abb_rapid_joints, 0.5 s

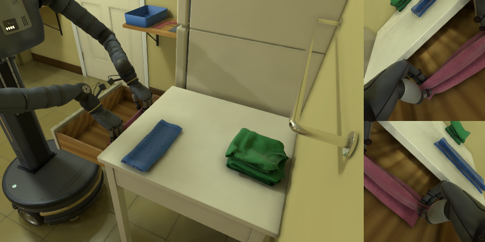R joints 59 25 -97 92 20 -65 87, 537 -48 729, 2 0 -100, 100 4 2, 5, tips 17 38 124, 21 58 125, 4 57 125, -13 52 121, -28 54 110. L joints 30 35 -54 95 20 -57 42, 551 154 728, 2 -1 -100, -98 19 -2, 5, tips 16 -34 125, 21 -55 125, 4 -54 125, -13 -49 121, -27 -51 109. Torso joints 684. Base. Camera 1050 -684 1422, -27 74 -61, 93 36 4
T_ROB_R: MoveAbsJ [59.5,24.6,-97.4,92.4,20.0,-65.4,87.2], vmax, fine, tool0;
T_ROB_R: g_MoveTo 4.8;
T_ROB_R: Set_thumb [16.7,37.5,124.3];
T_ROB_R: Set_index [21.4,57.5,125.4];
T_ROB_R: Set_middle [4.0,57.1,125.2];
T_ROB_R: Set_ring [-12.9,52.2,121.4];
T_ROB_R: Set_little [-27.9,54.3,109.5];
T_ROB_L: MoveAbsJ [29.8,34.6,-53.6,95.1,19.7,-57.4,42.0], vmax, fine, tool0;
T_ROB_L: g_MoveTo 5.1;
T_ROB_L: Set_thumb [15.5,-34.3,124.7];
T_ROB_L: Set_index [20.9,-54.7,125.3];
T_ROB_L: Set_middle [4.4,-54.0,125.4];
T_ROB_L: Set_ring [-12.7,-48.8,121.1];
T_ROB_L: Set_little [-27.3,-50.6,109.5];
Set_torso [684.0];
Set_base [0.0,0.0,0.0];

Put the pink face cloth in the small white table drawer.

T_ROB_R: MoveAbsJ [59.8,23.7,-96.8,89.3,25.6,-63.7,83.6], vmax, fine, tool0;
T_ROB_R: g_MoveTo 0.0;
T_ROB_R: Set_thumb [16.7,53.1,118.6];
T_ROB_R: Set_index [20.7,49.1,122.6];
T_ROB_R: Set_middle [4.1,53.7,123.9];
T_ROB_R: Set_ring [-12.9,52.3,121.4];
T_ROB_R: Set_little [-27.9,53.3,109.5];
T_ROB_L: MoveAbsJ [31.8,33.1,-54.3,91.8,23.2,-59.5,39.6], vmax, fine, tool0;
T_ROB_L: g_MoveTo 0.0;
T_ROB_L: Set_thumb [16.5,-52.3,118.3];
T_ROB_L: Set_index [20.4,-46.0,121.8];
T_ROB_L: Set_middle [4.6,-49.0,123.4];
T_ROB_L: Set_ring [-12.7,-48.2,121.1];
T_ROB_L: Set_little [-27.2,-50.6,109.5];
Set_base [0.1,0.0,0.0];
